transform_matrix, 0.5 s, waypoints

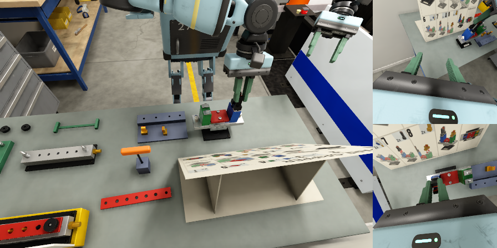R 520 46 183, 31 -1 -95, 1 -100 1, 15. L 408 338 228, 64 -43 -63, -56 -83 -1, 60. Base. Camera 858 -165 566, -56 9 -82, 12 99 2
right matrix: 0.950 0.007 0.312 0.520 0.011 -1.000 -0.010 0.046 0.312 0.013 -0.950 0.183; gripper: 0.015
left matrix: 0.515 -0.565 0.645 0.408 -0.362 -0.825 -0.433 0.338 0.777 -0.010 -0.630 0.228; gripper: 0.060
base: 0.000 0.000 0.000

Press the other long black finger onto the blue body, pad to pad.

right matrix: 0.951 0.007 0.310 0.520 0.011 -1.000 -0.010 0.046 0.310 0.013 -0.951 0.181; gripper: 0.000
left matrix: 0.516 -0.566 0.643 0.409 -0.363 -0.824 -0.435 0.338 0.776 -0.009 -0.631 0.227
